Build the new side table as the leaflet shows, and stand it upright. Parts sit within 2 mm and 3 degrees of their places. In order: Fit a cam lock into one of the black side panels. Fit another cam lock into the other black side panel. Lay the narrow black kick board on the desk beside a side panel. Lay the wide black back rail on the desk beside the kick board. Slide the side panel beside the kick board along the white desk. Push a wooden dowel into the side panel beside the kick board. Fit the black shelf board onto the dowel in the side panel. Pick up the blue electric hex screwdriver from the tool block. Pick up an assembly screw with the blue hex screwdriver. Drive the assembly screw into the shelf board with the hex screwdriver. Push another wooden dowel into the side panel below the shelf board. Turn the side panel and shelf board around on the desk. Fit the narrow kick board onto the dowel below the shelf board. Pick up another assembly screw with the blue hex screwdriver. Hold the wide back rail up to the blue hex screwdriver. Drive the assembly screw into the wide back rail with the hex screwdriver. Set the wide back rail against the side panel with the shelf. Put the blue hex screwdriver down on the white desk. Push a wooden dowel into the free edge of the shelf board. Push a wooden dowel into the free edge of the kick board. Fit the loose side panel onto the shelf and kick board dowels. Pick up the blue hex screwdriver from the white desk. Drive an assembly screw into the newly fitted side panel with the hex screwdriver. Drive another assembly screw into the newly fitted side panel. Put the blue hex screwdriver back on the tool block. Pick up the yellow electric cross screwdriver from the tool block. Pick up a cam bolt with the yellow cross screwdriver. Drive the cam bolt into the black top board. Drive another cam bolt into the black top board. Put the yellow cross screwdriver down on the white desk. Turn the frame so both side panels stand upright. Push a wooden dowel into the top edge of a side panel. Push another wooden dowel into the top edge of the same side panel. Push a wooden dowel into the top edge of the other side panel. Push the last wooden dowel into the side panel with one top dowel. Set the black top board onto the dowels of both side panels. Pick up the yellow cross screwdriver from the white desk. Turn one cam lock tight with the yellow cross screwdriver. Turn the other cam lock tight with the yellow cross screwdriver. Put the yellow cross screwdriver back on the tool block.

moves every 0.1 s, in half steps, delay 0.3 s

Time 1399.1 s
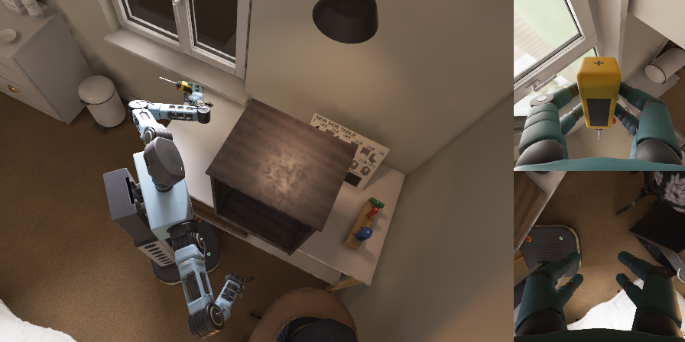C566 R507925279500600500533500405050t518467631i519533631m481533632r481467631e483807242 L443868521462526589459581459034t519525630i519474631m481475631r481525631e388849470

L477442472544494484500e486522470
L477442472544494484500e487518475
L477440472545494486500e489514478
L478440474545494486500e492516478
L477440475545494488500e494520474
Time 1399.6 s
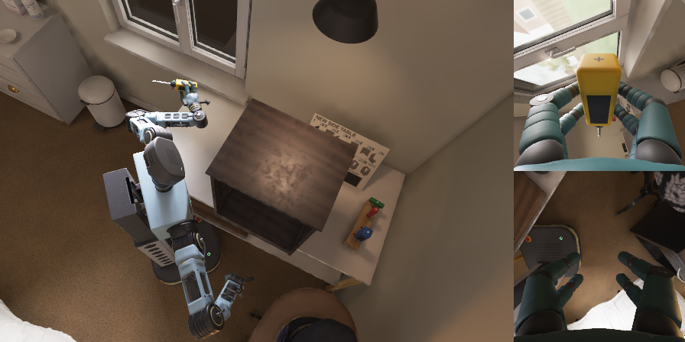C566 R507925279500600500533500405050t518467631i519533631m481533632r481467631e483807242 L439856515460504591473595484034t519525630i519474631m481475631r481525631e385857461

L477442475545494488500e495522473
L475442474545494491500e496522470
L477440472546494493500e497520471
L475440474547494494500e497518471
L477440475549494496500e497520471
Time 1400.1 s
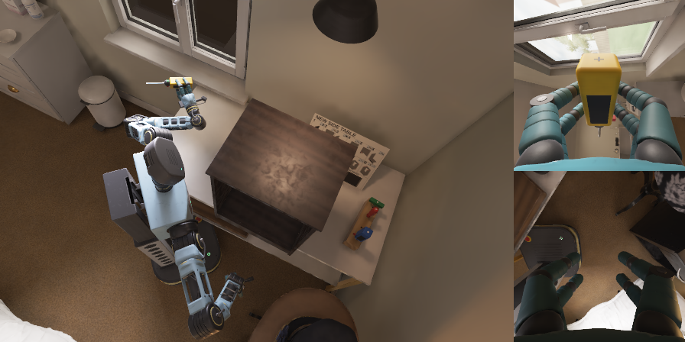C566 R507925279500600500533500405050t518467631i519533631m481533632r481467631e483807242 L434843510455480587482598513034t519525630i519474630m481475630r481525631e383861456

L477442475547494497500e497518471
L477442475547494500500e498516473
L477440475547494503500e497516471
L477440475548494504500e497514471
L477440475546494505500e498514473
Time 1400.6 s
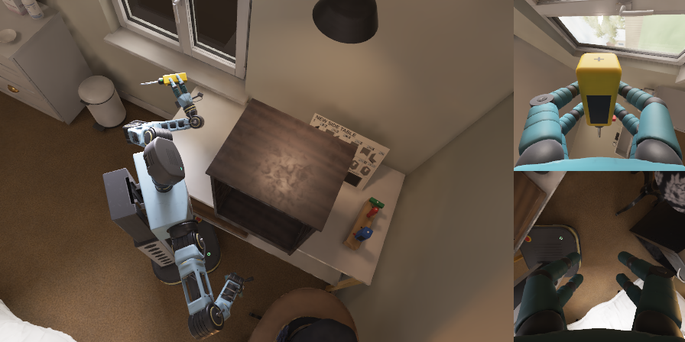C566 R507925279500600500533500405050t518467631i519533631m481533632r481467631e483807242 L429831504451455575485589543034t519525630i519474630m481475630r481525631e382865450

L477440475546494505500e498512476
L474442475545494510500e495508478
L475442477544494512500e486496486
L475442477544494515500
L475440477544496515500
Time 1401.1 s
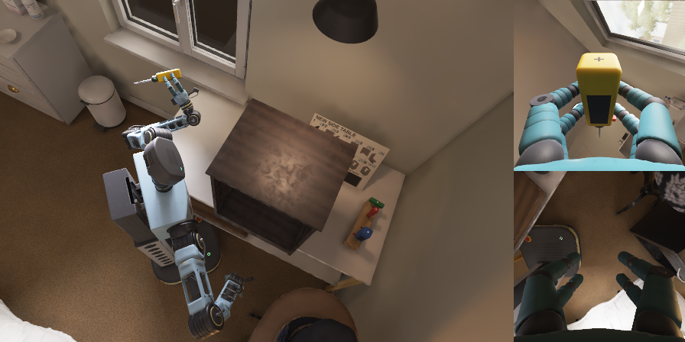C566 R507925278500600500533500405050t518467631i519533631m481533632r481467631e483807242 L425818499450433554481570569034t519525630i519474630m481475630r481525631e382868444

L475440477544496518500
L475440477542496519500
L475440477539494522500e475476495
L475442477538494523500e481486487
L476444478536494524500t499463482r501447459
